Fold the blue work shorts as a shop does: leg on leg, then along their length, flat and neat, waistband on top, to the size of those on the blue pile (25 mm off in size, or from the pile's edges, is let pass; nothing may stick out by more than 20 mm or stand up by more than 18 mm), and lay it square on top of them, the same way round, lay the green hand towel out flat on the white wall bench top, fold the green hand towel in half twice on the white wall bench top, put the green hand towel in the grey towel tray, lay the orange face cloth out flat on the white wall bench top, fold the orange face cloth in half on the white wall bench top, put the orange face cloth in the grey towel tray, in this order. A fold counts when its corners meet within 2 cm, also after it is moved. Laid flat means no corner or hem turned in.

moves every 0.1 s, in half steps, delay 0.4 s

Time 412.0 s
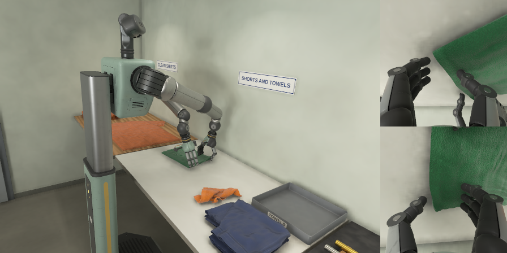C518 R537675639483598513422479559069t500456645i523543647m500543647r477543647e520571570 L513674609530595495490508599054t500536645i523465647m500465646r477465647e453573669

R488492504
R487494506 L498500499
R487496508
R485496507 L498500499
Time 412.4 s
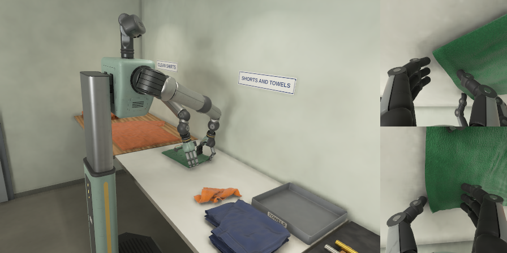C518 R535675640483598513422479559069t500456645i523543647m500543647r477543647e519571571 L513675609531595495490508599054t500536645i523465647m500465646r477465647e453574669

R485498505 L498500499
R488498504
R493500502 L499500497
hold
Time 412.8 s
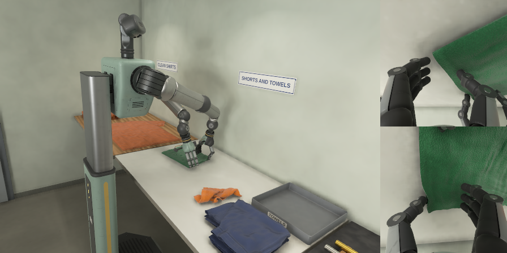C518 R533674642483598513422479559069t500456645i523543647m500543647r477543647e518571572 L513675609530595495490508599054t500536645i523465647m500465646r477465647e453574669

R494498498
hold
hold
L498498499
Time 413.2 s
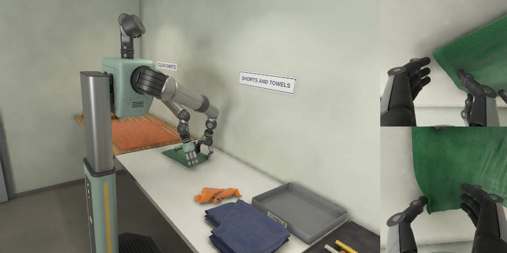C518 R531675644483598513422479559070t500456645i523543647m500543647r477543647e516571574 L513675609530595495490508599054t500536645i523465647m500465646r477465647e453574669

hold
R498496495
R496496494
hold
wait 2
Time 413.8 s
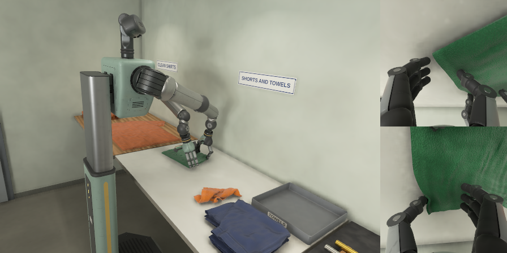C518 R531675644483598513422479559070t500456645i523543647m500543647r477543647e516571574 L513675609530595495490508599054t500536645i523465647m500465646r477465647e453574669

L498500499
R497500497 L501502498
R497502497 L501504498
R497504497
R495502496 L499502497
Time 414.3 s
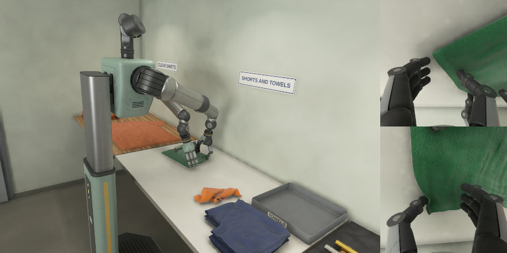C518 R531675644483598513422479559070t500456645i523543647m500543647r477543647e517571573 L513675609531595495490508599054t500536645i523465647m500465646r477465647e453574669

R495502496 L501504498
R497502497
R497502497 L501502498t500501500
R497502497
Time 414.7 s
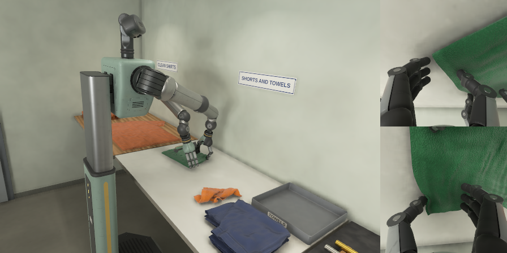C518 R531676644483598513422479559070t500455645i523543647m500543647r477543647e516571574 L513676609530595495490508599054t500536645i523465647m500465646r477465647e453574669

R497502497 L498502499
hold
L500502500
hold
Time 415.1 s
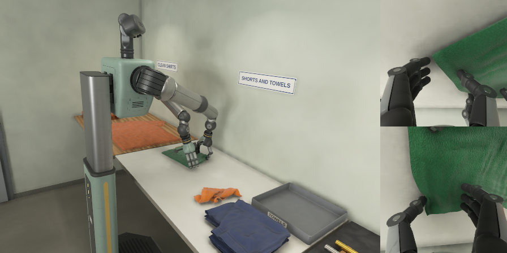C518 R531676644483598513422479559070t500455645i523543647m500543647r477543647e515572575 L514677609531595495489508599054t500537645i523465647m500465646r477465647e453575668

L499502497500500500500
L496502494
L494502494
L492502493
L492502493
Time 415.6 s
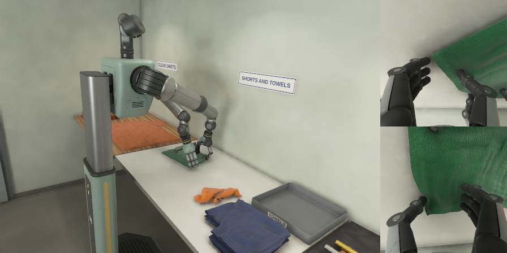C518 R531676644483598512422479559069t500456645i523543647m500543647r477543647e514572575 L514677609531595496489508599054t500537645i523465647m500465646r477465647e453575668

L492502493
Rt500499501 L492504493t500499500
L492502493
L492502493
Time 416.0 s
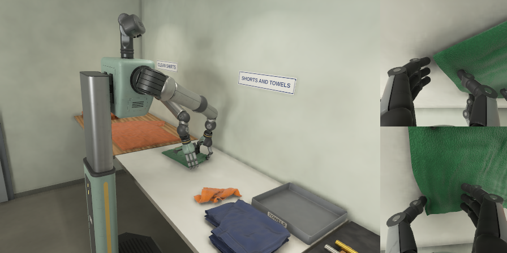C518 R531677644483598512422479559069t500456645i523543647m500543647r477543647e514572575 L513677608531595496490507599055t500538645i523465647m500465646r477465647e453575668

Rt500499500
Lt500498500
Rt500498500
hold
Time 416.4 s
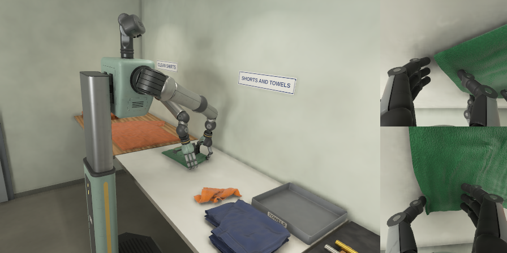C518 R531676644483598512422479559069t500456645i523543647m500543647r477543647e514572575 L512677607531595496490507599055t500538645i523465647m500465646r477465647e453575668

R497496497
R496490494503500503500
R496488492 Lt500498500
R498486493
R492484497502498501500t500501500
R490488498
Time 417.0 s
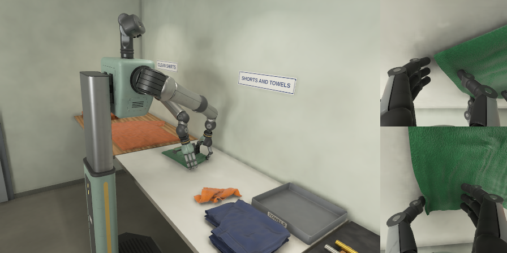C518 R530676644483598513422479559070t500455645i523543647m500543647r477543647e514572575 L512677607531595496489507599055t500537645i523465647m500465646r477465647e453576667

R487494500 Lt500497501
R484498503
R483500505
R483498505
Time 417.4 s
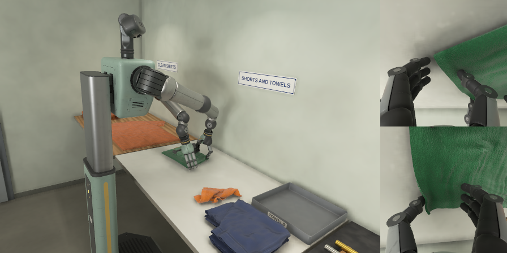C518 R530673644482597514422477558071t500454645i523543647m500543647r477543647e519571572 L512677607531595496489507599055t500537645i523465647m500465646r477465647e453576667

R489498502 Lt500498500
R494498500
hold
hold
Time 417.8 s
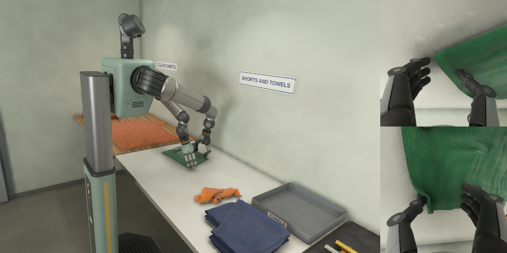C518 R527673645482597514422477558070t500455645i523543647m500543647r477543647e518571572 L512677607531595496489507599054t500536645i523465647m500465646r477465647e453576667

hold
Lt500499499
R499498497
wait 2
R499498497
R499504497
R497510497
R497512497
R499510497
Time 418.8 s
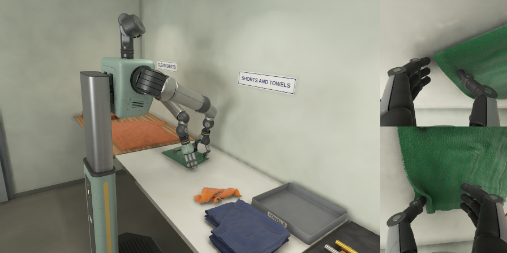C518 R526673645482597514422477558070t500455645i523543647m500543647r477543647e518571572 L512677607531595496489507599054t500537645i523465647m500465646r477465647e453576667

R497508497
R497506497 Lt500499501
hold
R497504497
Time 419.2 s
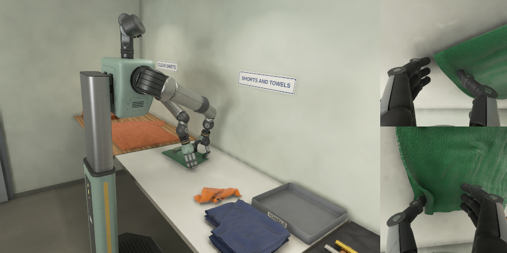C518 R526675646482597514422477558070t500455645i523543647m500543647r477543647e516572573 L512677607531595496489507599054t500537644i523465647m500465646r477465647e453576667

hold
hold
hold
L497502497
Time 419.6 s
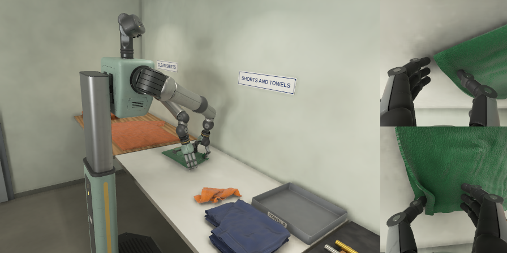C518 R527676646483598513422478558069t500456645i523543647m500543647r477543647e515572575 L512677607531595496489507599054t500537645i523465647m500465646r477465647e453576667

Rt500499500 L493502495
L492504493
R495502496 L492504493
L490502492
L490502492
L490504492
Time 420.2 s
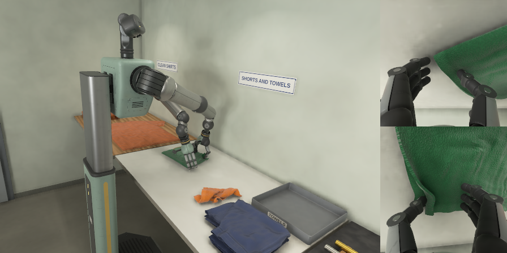C518 R527676646483598513422478558069t500456645i523543647m500543647r477543647e515572575 L511677607531595496489507599055t500537645i523465647m500465646r477465647e453576667

Rt500499501 L490504492t500498499
L490502492
L490502492
L492504493
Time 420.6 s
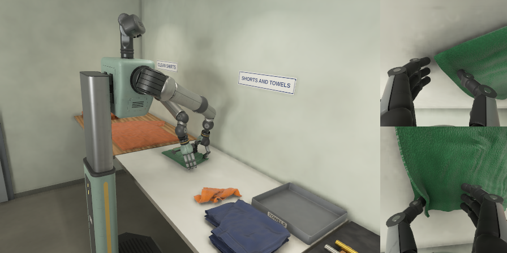C518 R526676646483598513422478558070t500455645i523543647m500543647r477543647e515572574 L510677605531595496490507599055t500537645i523465647m500465646r477465647e453576667

hold
L495502496
hold
Lt500498500
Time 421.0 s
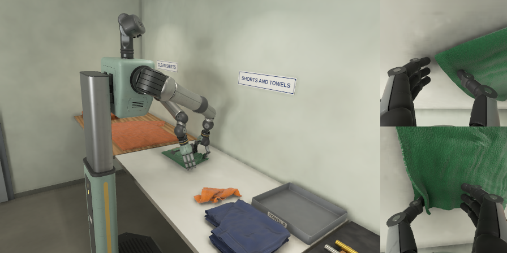C518 R526676646483598513422478558070t500455645i523543647m500543647r477543647e515572574 L509677604531595496490507599054t500537645i523465647m500465646r477465647e453577667

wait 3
L495504496t500498501
L494504494
L492504493
L490506492
L488504491
L488504491t500497500
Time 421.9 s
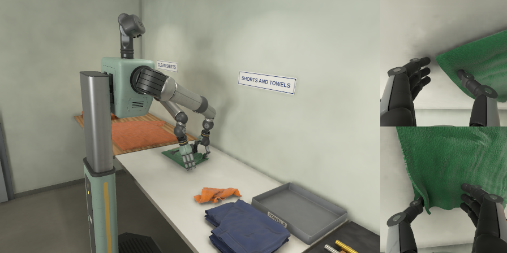C518 R526676646483598513422478558070t500455645i523543647m500543647r477543647e515572574 L509677604531595496490507599055t500537645i523465647m500465646r477465647e453577667

Rt500499500 L490506492
hold
hold
Lt500496499
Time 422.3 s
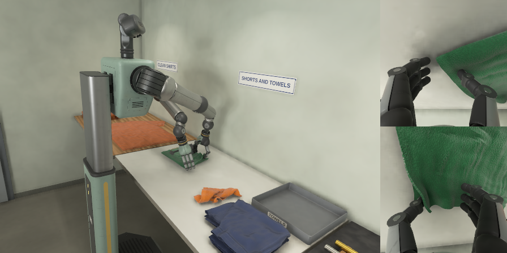C518 R526676646483598513422478558070t500455645i523543647m500543647r477543647e515572574 L508677603531595496490507599056t500538645i523465647m500465646r477465647e453577667

hold
R499496497500500500500
R499496496501500503500 Lt500495499
R500494494501500503500
R503490491501500498500 L495504496t500496500
R507488488498502495500
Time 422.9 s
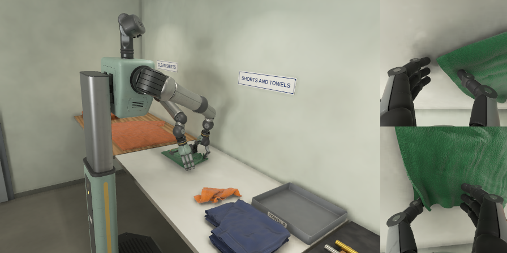C518 R526676646483598513422478558070t500455645i523543647m500543647r477543647e515572574 L507677603531595497490507599055t500538645i523465647m500465646r477465647e453577666

R510490484496504494500t500501500
R510492484494504494500
R510494484494504494500 Lt500499500
R510494484495504492500
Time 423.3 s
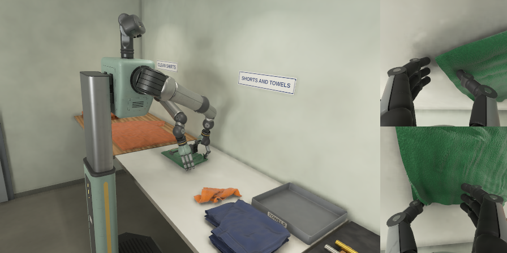C518 R527675645483598513422479559070t500455645i523543647m500543647r477543647e517572573 L507677603531595496490507599053t500535644i523465647m500465646r477465647e453578666

R511496483495506492500 Lt500500501
R510498484494506494500
R510498484494506494500
R508496484494506494500 Lt500500501
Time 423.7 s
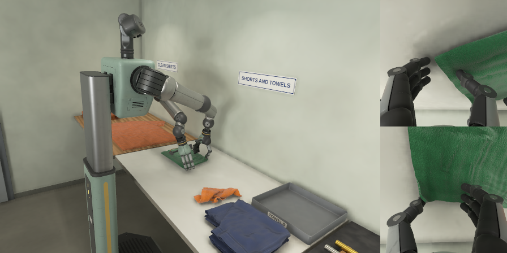C518 R530673642488599509423485562070t500455645i523543647m500543647r477543647e518571572 L507677602531595496490507599052t500535644i523465647m500465646r477465647e453578666

R509498486494504494500 Lt500501500
R506498489496504494500
R503498492
R502498494
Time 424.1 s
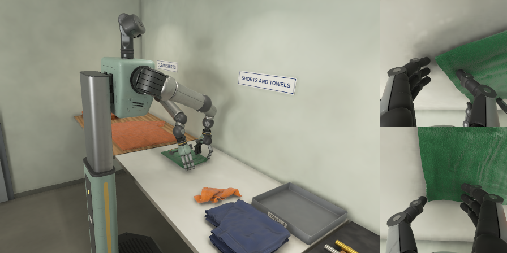C518 R533673639494600505425492566070t500455645i523543647m500543647r477543647e519570571 L507677602531595496490507599053t500535645i523465647m500465646r477465647e453578666

R499498496 Lt500501501
hold
Lt500502501
hold
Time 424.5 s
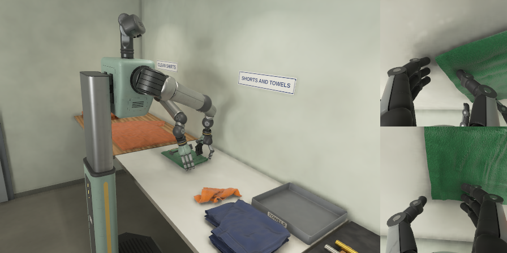C518 R534673637497600502427496568070t500455645i523543647m500543647r477543647e519570571 L507677602531595496490507599053t500536645i523465647m500465646r477465647e453578666

Rt500503500i500497500m500496500r500497500 Lt500501500i500501500m500501500r500501500
R499496497t500505500i500495500m500495500r500495500 Lt500500501
R499496496498498499500m500495500 L497502501t500500501
R501494496498496499500t500505500i500495500m500495500r500495500 L497500501t500500501
R501492496500494500500t500505500i500495500m500495500r500495500 L498498499t500501500
R505492493501492498500t500501500i500499500m500499500r500499500 L498496499t500501499
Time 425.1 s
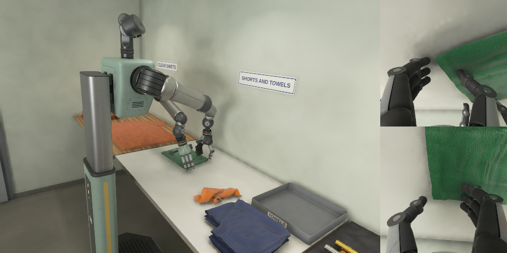C518 R534673637497600502427496568065t500457645i523541647m500540647r477541647e520570571 L507677602531595496490507599053t500536645i523465647m500465646r477466647e453578666

R505490491501490498500t500506499i500497499m500497499r500497499 L498494499
R505488491500488500500t500501500i500498500m500499500r500498500 L498490499
R503486492498488499500t500503500i500498500m500498500r500498500 L498488499
R505486491499486497500t500507499i500496500m500496500r500496500 L498488499
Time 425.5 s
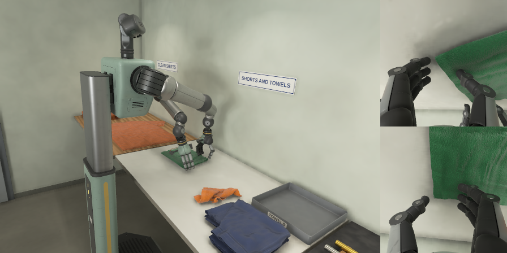C518 R535672637497600502424497565056t500462645i523536647m500536647r477536647e520569571 L507677602531595496490508599053t500536645i523466647m500465646r477466647e453577667

R508486490499482497500t500501500i500499500m500499500r500499500 L498486499
R509484488499480497500t500499500i500501500 L498486499t500499500
R509484488498480499500m500502500r500501500 L499486497
R509486488498478499500i500501500 L499486497
